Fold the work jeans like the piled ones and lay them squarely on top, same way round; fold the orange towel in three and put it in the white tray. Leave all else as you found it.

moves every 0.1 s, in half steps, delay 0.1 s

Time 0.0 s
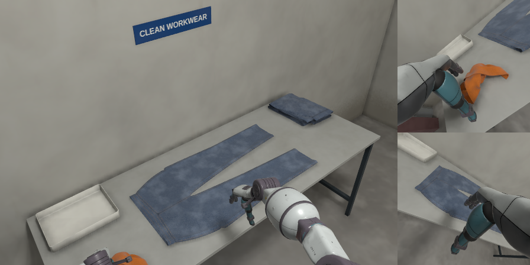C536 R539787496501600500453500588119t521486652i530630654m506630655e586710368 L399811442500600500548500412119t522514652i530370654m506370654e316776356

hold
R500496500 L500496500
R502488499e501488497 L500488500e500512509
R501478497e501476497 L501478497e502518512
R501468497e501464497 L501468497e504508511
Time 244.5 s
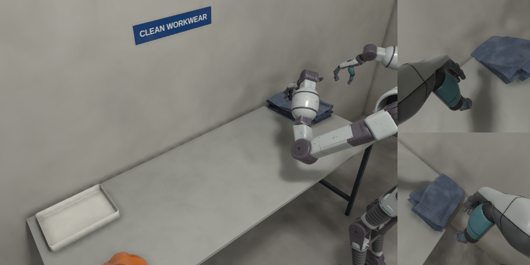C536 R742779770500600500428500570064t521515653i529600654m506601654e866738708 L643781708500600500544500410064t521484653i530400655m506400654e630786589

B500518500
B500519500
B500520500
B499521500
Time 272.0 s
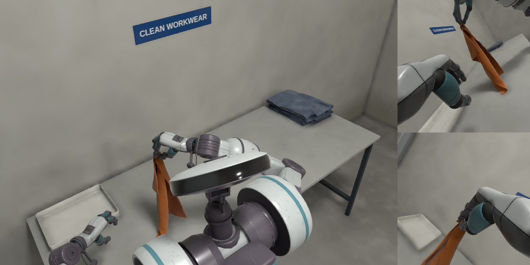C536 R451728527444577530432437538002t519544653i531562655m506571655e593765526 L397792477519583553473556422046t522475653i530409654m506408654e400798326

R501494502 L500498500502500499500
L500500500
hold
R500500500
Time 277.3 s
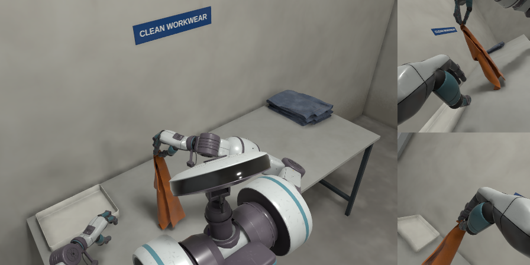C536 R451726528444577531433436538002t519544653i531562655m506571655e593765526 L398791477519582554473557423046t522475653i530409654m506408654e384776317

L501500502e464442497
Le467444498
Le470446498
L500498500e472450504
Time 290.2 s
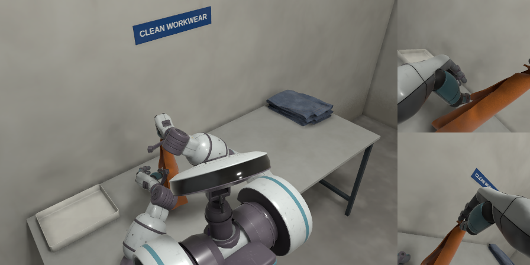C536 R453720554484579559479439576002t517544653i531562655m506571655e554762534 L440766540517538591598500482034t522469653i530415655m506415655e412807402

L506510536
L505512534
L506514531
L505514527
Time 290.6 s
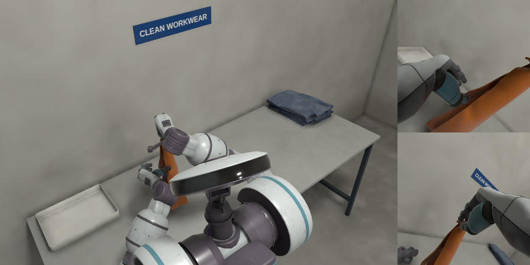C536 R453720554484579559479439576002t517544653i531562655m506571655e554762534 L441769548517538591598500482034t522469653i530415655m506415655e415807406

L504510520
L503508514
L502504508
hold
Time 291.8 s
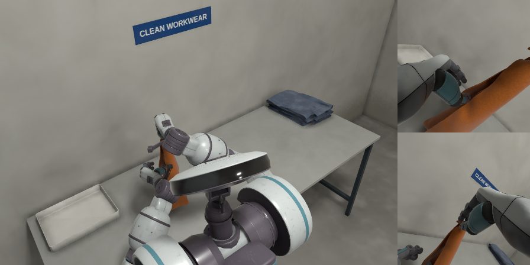C536 R453720554484579559479439576002t517544653i531562655m506571655e555762534 L442771552517538591598500482034t522469653i530415655m506415655e416807408

hold
hold
hold
hold
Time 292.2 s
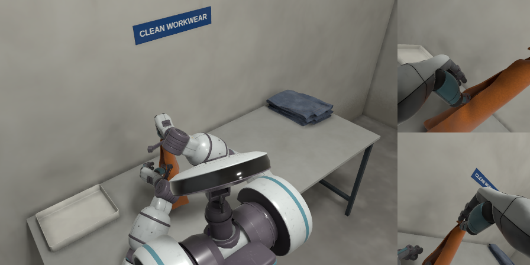C536 R453720554484579559479439576002t517544653i531562655m506571655e555762534 L442771552517538591598500482034t522469653i530415655m506415655e416807408

hold
hold
hold
hold
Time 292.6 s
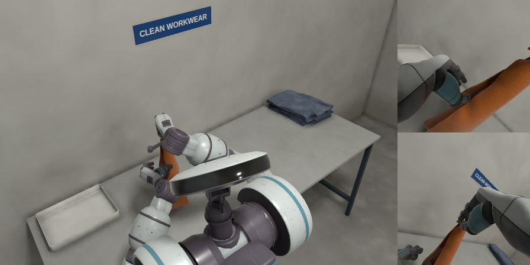C536 R453720554484579559479439576002t517544653i531562655m506571655e555762534 L442771552517538591598500482034t522469653i530415655m506415655e416807408

hold
hold
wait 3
L503500501t500498500i500503500m500502500
L505500502t500495500i500506500m500505500
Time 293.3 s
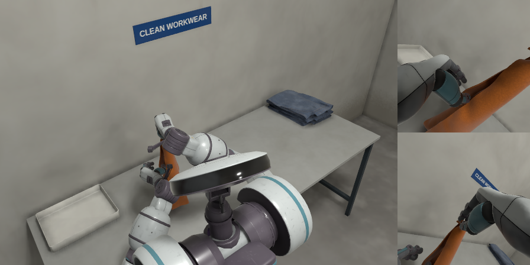C536 R453720554484579559479439576002t517544653i531562655m506571655e554762534 L442771552517538591598500482033t522469653i530416655m506415655e416807408

L506502503i500506500
L505502502t500496500i500506500m500505500
L505502502t499497500i500506500m500505500
L505500502t499497500i500506500m500505500
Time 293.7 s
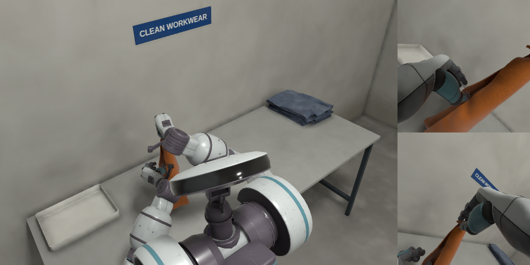C536 R453720554484579559479439576002t517544653i531562655m506571655e554762534 L444771552517538591598500482020t522463653i530424655m506421655e417807409

L504500503t500496500i500506500m500505500
L504500503t500496500i500507500m500505500
L505502502t500496500i500507500m500505500
L505502502t500496500i500507499m500505500
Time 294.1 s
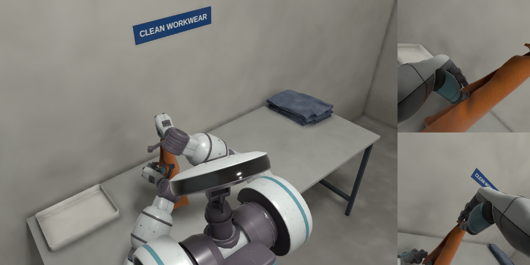C536 R453720554484579559479439576002t517544653i531562655m506571655e554762534 L445771553517538591598500482008t522459653i530432655m506428655e418807410

L505502502t500496500i500507499m500505500
L505500502t500496500i500506499m500505500
Lt500495500m500505500
Lt500493500m500506500
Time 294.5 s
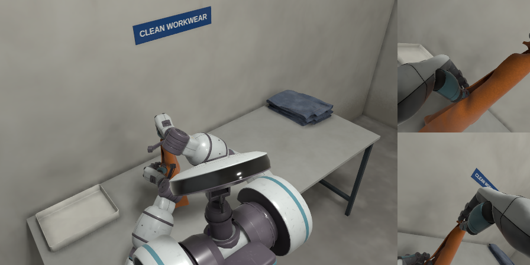C536 R453720554484579559479439576002t517544653i531562655m506571655e554762534 L446771553516538591598500482001t521457654i530436655m506434655e418808410

Lt500498499i500503499m500506499
Lt501486496i499511496m500504498
Lt503475491i499518493m500507496
Lt504466487i498523490m501509495
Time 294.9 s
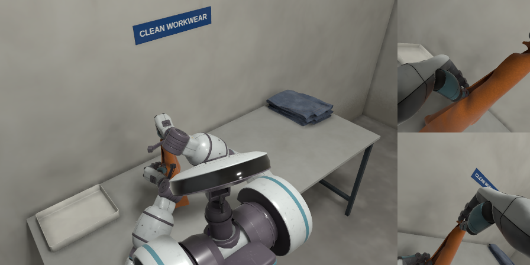C536 R453720554484579559479439576002t517544653i531562655m506571655e554762534 L446771553517538591598500482000t521454654i531437655m506438654e418808410

hold
hold
hold
hold
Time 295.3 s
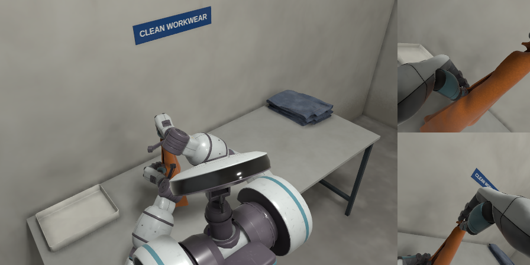C536 R453720554484579559479439576002t517544653i531562655m506571655e555762534 L446771553517538591598500482000t520452653i531438655m507439654e418808410

hold
hold
hold
hold
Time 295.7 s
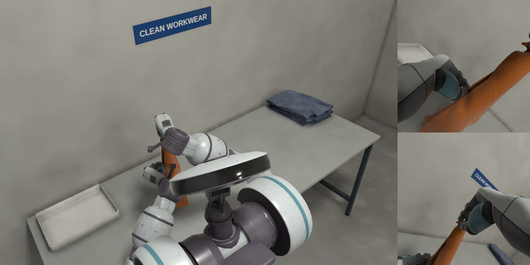C536 R453720554484579559479439576002t517544653i531562655m506571655e555762534 L446771553517538591598500482000t520452653i531438655m507439654e418808410

hold
hold
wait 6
R501500502501498502500 L497500499501500502500
R503500501 L496500497500500504500
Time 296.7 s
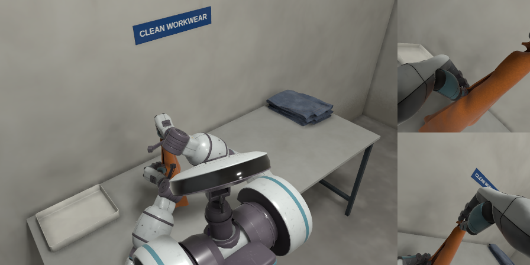C536 R453720554483579559479439576002t517544653i531562655m506571655e555762534 L446771553516538591598500482000t520452653i531438655m507439654e418808410

R504500503501496502500 L495498496500500504500
R504498503501496502500 L493494495501500506500
R505500504499494503500 L487494493499500507500
R504500507500494504500 L485492494500500509500e477488495
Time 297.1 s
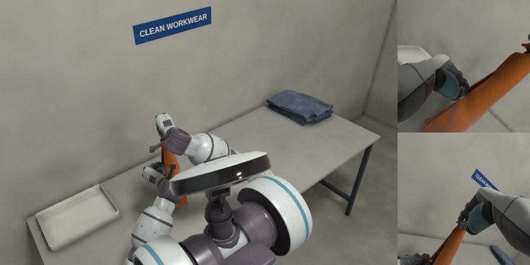C536 R454720555481579559477438575002t517544653i531562655m506571655e558763534 L444771552515538591598504482000t520452653i531438655m507439654e416807409

R503500510500492504500 L485490494500500512500
R504502511500490504500 L483488493500502513500
R506502515498490505500 L479488495499502514500
R503502519499488507500e541504496 L477484496500502516500
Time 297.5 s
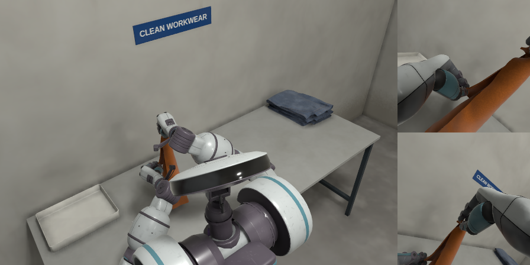C536 R454720557476578557475438574002t517544653i531562655m506571655e562764533 L441769551513539591598511482000t520452653i531438655m507439654e412805408

R503500521499488507500 L476480497500502516500
R503502521499486507500 L474480498500500516500
R501500522500486509500 L473476501501500518500
R500502525500486509500 L474478503501502518500
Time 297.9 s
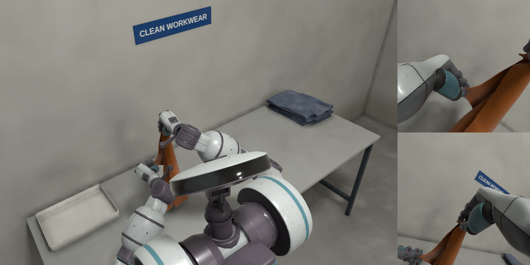C536 R454721561466577554471437572002t517544653i531562655m506571655e572766531 L435765551508541591595523481000t520452653i531438655m507440654e405800407

R498502526500488509500 L472478504501502518500
R497504529499488507500 L472478506501502518500
R497502529499486507500 L473476508499502519500
R497500529502486508500 L473474508501500518500
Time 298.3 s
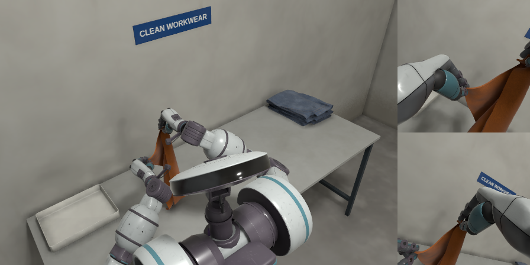C536 R454721567458575550468436570002t517544653i531562655m506571655e579767529 L429760552504542591591536480000t520452653i531438655m507440654e398796407

R498502530502486508500 L473476510501500518500
R497502531499486507500 L473476513501502518500
R496500534499488507500e527494495 L473472513498502517500
R491502534500488509500e525494496 L472470515500502516500
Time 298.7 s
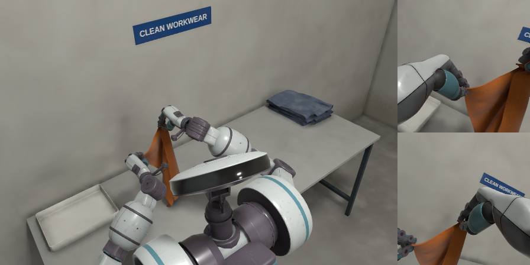C536 R453721572450573546465434566002t517544653i531562655m506572655e583767528 L424755554499542591586546479000t520452653i531438655m507440654e394792408

R492502536500486509500e522498495 L473470517501502518500
R492504536499486507500e516500496 L471474518501502518500
R493500538500486509500e515496499 L474468519501502518500
R491500539500486509500 L475466521501500518500
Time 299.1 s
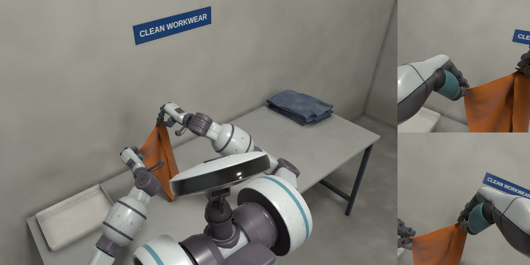C536 R451722580443571541462433563002t517544653i531562655m506572655e587766528 L418750557495542591579557478000t520452653i531438655m507440654e389786409

R490504540499488507500 L474470523499500519500
R490500540499488507500 L475464525501502518500
R487502539499488507500 L475464525501502518500
R488504541499490507500 L475468525500502516500
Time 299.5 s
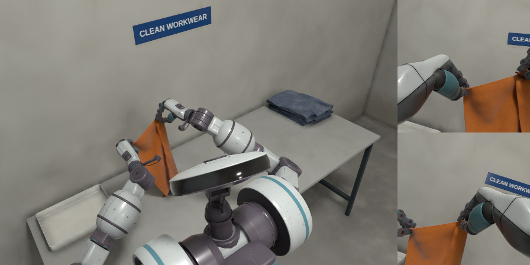C536 R448722589435568534459431560002t518544653i531562655m506572656e589764528 L411741563490541591570568477000t520452653i531438655m507440654e384778413

R486500542501492506500 L474464528501502518500
R486500542 L475464530501502518500
R485502540 L478464530501502518500
R484502538500500500500 L480464529500500516500
